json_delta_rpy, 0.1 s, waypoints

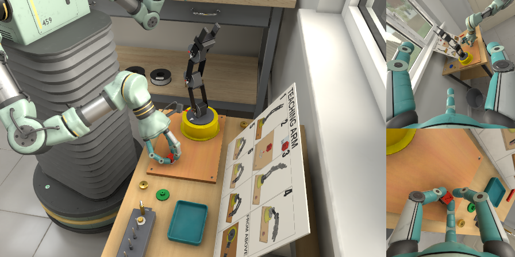R 582 -110 36, 54 -4 -84, 35 -90 27, 17, tips 0 -18 146, 11 7 145, -16 10 146. L 307 332 356, 63 -75 -18, -77 -60 -20, 142, tips 0 82 147, 71 -41 147, -71 -41 147. Base. Camera 941 -608 731, -36 63 -69, 87 50 0

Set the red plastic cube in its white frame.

{"right": {"position": {"x": -1.4, "y": 1.0, "z": -1.3}, "rotation": {"roll": 0.0, "pitch": 0.0, "yaw": 0.1}, "grip": 0.11, "thumb": {"thumb_x": 0.0, "thumb_y": 1.0, "thumb_z": 0.0}, "index": {"index_x": 0.5, "index_y": -0.1, "index_z": -0.5}, "middle": {"middle_x": 0.1, "middle_y": -1.1, "middle_z": 0.0}}, "left": {"position": {"x": 0.2, "y": -1.0, "z": 0.3}, "rotation": {"roll": 0.1, "pitch": -0.1, "yaw": 0.0}}, "base": {"forward": 0.0, "left": 0.1, "turn_left": 0.0}}
